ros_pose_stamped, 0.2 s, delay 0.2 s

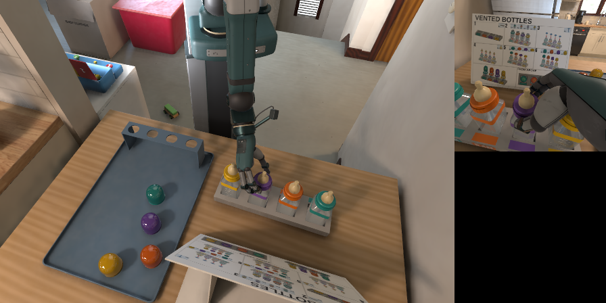R 610 50 131, 37 48 -79, 79 -61 0, 55, tips 14 12 125, 21 83 126, 4 82 125. Base. Camera 1000 -118 812, -59 10 -80, 14 99 2
pose: {position: {x: 0.6104, y: 0.0503, z: 0.1306}, orientation: {x: -0.849, y: -0.420, z: -0.288, w: 0.142}}
gripper: {position: 0.0555}
thumb: {thumb_x: 0.0135, thumb_y: 0.0120, thumb_z: 0.1246}
index: {index_x: 0.0211, index_y: 0.0827, index_z: 0.1256}
middle: {middle_x: 0.0036, middle_y: 0.0822, middle_z: 0.1254}
base: {forward: 0.0000, left: 0.0000, turn_left: 0.000}

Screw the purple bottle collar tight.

pose: {position: {x: 0.6108, y: 0.0512, z: 0.1305}, orientation: {x: -0.843, y: -0.470, z: -0.230, w: 0.126}}
gripper: {position: 0.0578}
thumb: {thumb_x: 0.0145, thumb_y: 0.0104, thumb_z: 0.1245}
index: {index_x: 0.0210, index_y: 0.0831, index_z: 0.1256}
middle: {middle_x: 0.0036, middle_y: 0.0825, middle_z: 0.1254}
